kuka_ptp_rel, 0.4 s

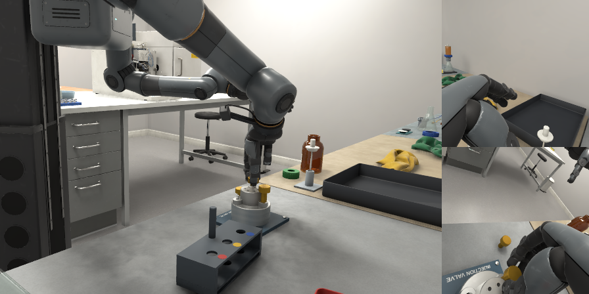R joints 40 68 -69 111 95 -41 -52, 450 -164 96, 0 -1 -100, 3 100 -1, 18, tips 17 30 123, 25 64 125, 6 64 124, -13 42 57. L joints -12 34 -24 117 -1 -21 75, 541 152 216, 43 -64 -64, -90 -29 -32, 96, tips 17 13 122, 29 -106 123, 6 -107 125, -18 -107 121. Torso joints 773. Base. Camera 342 -972 337, 4 98 -21, 100 -3 4

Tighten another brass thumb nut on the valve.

R: PTP_REL {A1 -19.30, A2 -0.78, A3 9.79, A4 8.09, A5 -47.44, A6 5.61, A7 56.76}
R: GRIP(1.3)
R: SET_thumb({thumb_x 2.1, thumb_y 18.1, thumb_z -8.7})
R: SET_index({index_x -0.5, index_y -9.6, index_z -4.4})
R: SET_middle({middle_x 0.0, middle_y -9.2, middle_z -4.1})
L: PTP_REL {A1 -0.12, A2 0.10, A3 0.07, A4 0.16, A5 0.04, A6 0.03, A7 0.03}
